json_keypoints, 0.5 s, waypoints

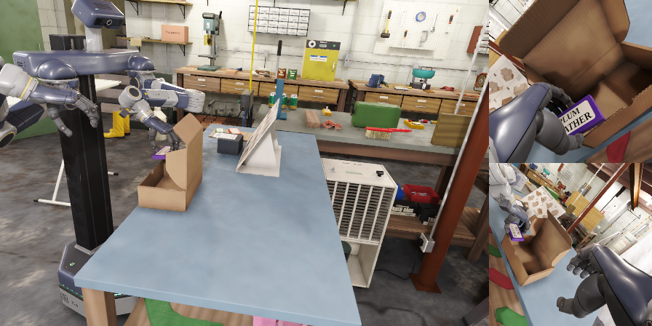R 456 -422 308, 19 29 -94, 51 78 35, 50, tips 15 14 124, 21 79 125, 4 80 125, -13 80 121, -27 82 109. L 433 -63 125, 13 4 -99, -96 -24 -14, 47, tips 15 -16 124, 21 -77 126, 4 -78 125, -12 -78 122, -28 -74 110. Base. Camera 1200 -963 575, -39 84 -38, 89 45 7
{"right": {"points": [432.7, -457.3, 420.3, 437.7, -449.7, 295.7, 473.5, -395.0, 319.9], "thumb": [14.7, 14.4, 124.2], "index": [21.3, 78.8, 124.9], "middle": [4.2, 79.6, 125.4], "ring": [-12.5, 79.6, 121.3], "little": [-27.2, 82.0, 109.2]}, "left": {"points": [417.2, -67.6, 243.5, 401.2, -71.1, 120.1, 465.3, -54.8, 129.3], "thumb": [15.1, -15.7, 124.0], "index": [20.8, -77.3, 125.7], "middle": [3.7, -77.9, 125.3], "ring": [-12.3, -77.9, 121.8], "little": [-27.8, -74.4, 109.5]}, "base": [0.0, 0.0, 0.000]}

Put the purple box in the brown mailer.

{"right": {"points": [431.8, -455.0, 421.6, 436.8, -447.7, 296.9, 472.7, -392.8, 321.2], "thumb": [14.8, 14.1, 124.2], "index": [21.4, 78.8, 124.9], "middle": [4.2, 79.3, 125.4], "ring": [-12.5, 79.8, 121.4], "little": [-27.3, 81.4, 109.1]}, "left": {"points": [416.5, -65.5, 244.2, 407.7, -67.5, 121.8, 457.4, -54.8, 129.0], "thumb": [15.7, -29.8, 122.0], "index": [20.6, -68.4, 124.6], "middle": [3.8, -74.6, 125.1], "ring": [-12.6, -75.6, 121.7], "little": [-27.7, -74.3, 109.5]}, "base": [22.3, -75.5, 0.002]}
